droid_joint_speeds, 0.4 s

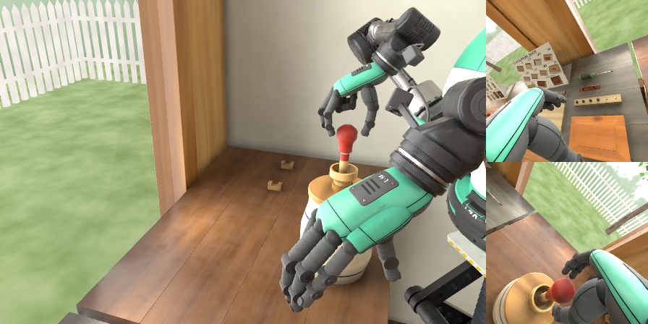R joints 160 50 -94 127 107 -105 93, 357 -139 342, -1 -2 -100, 94 -35 0, 52, tips 15 14 124, 24 80 125, 6 81 125, -10 41 60, -22 41 54. L joints 90 45 -27 100 59 -115 29, 539 281 338, 0 0 -100, -100 0 0, 96, tips 15 12 123, 21 -106 124, 4 -106 125, -13 -107 122, -28 -104 102. Torso joints 175. Base. Camera 710 626 652, -16 -89 -42, -98 18 -1

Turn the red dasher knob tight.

[-0.54, 0.59, 0.42, -0.01, 0.30, 0.73, -2.16, 0.47, 0.000, 0.000, 0.000, 0.000, 0.000, 0.000, 0.000, -0.003, 0.000, 0.000, -0.001, 0.007, 0.000, -0.001, 0.008, 0.00, 0.00, 0.00, 0.00, 0.00, 0.00, 0.00, 0.00, 0.000, 0.000, 0.000, 0.000, 0.000, 0.000, 0.000, 0.000, 0.000, 0.000, 0.000, 0.000, 0.000, 0.000, 0.000, 0.000, 0.000, 0.000, 0.000]
